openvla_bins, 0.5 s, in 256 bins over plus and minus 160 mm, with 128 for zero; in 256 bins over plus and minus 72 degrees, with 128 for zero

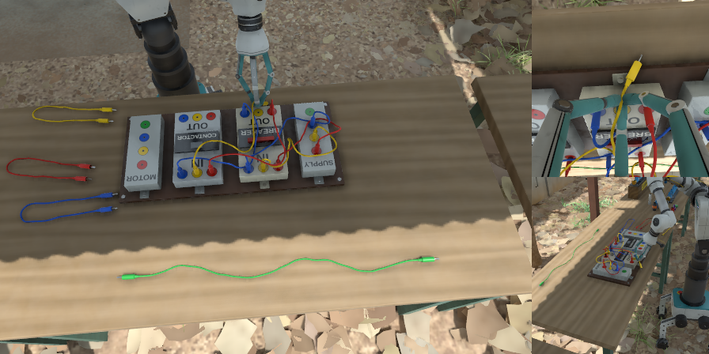R -25 -209 1015, 6 77 64, 87 27 -41, 0, tips 0 -3 200, 5 4 201, -3 4 200. Base. Camera 876, -2 -44 -90

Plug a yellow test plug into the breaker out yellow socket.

128 118 108 128 128 128 6 128 123 130 134 132 132 122 132 132 128 128 128
